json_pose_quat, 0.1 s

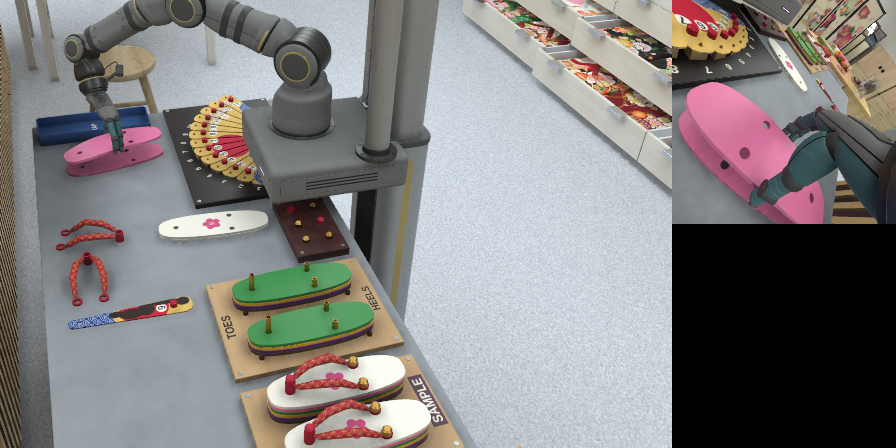R 465 -183 47, 0 1 -100, -23 97 1, 77, tips 13 -7 104, 18 82 106, 3 83 105. Base. Camera 492 1449 984, -28 -75 -60, -95 31 5
{"arm": {"position": [0.465, -0.183, 0.047], "rotation": [0.001, -0.114, 0.993, 0.007], "gripper": 0.077, "thumb": [0.013, -0.007, 0.104], "index": [0.018, 0.082, 0.106], "middle": [0.003, 0.083, 0.105]}, "base": [0.000, 0.000, 0.000]}

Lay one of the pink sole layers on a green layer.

{"arm": {"position": [0.462, -0.169, 0.107], "rotation": [0.000, -0.114, 0.993, 0.008], "gripper": 0.073, "thumb": [0.013, -0.006, 0.104], "index": [0.018, 0.080, 0.106], "middle": [0.003, 0.081, 0.106]}}
